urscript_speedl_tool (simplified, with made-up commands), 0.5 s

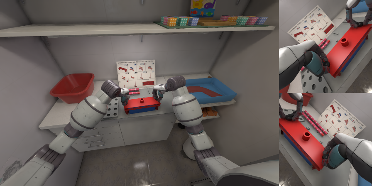R 148 558 551, 0 100 -1, -49 1 87, 19, tips 19 38 153, 31 77 154, 6 78 154. L -114 556 509, -1 100 0, -22 -1 -98, 17, tips 21 -35 153, 29 -77 155, 6 -69 154. Base. Head -8 42. Camera 1551, 0 67 74, 100 0 0

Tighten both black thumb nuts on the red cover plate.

right: speedl(in_tool([0.002, 0.002, 0.000, 0.00, 0.00, 0.74]), a=5)
right: rq_move(248)
right: set_thumb([0.001, 0.016, -0.008])
right: set_index([0.000, -0.012, -0.005])
right: set_middle([-0.001, -0.007, -0.003])
left: speedl(in_tool([0.002, 0.000, 0.001, 0.01, 0.00, 0.74]), a=5)
left: rq_move(252)
left: set_thumb([0.001, 0.002, 0.001])
left: set_index([0.001, 0.001, 0.002])
left: set_middle([0.000, 0.000, 0.000])
set_base([0.000, 0.000, 0.000])
set_head([0.00, 0.00])
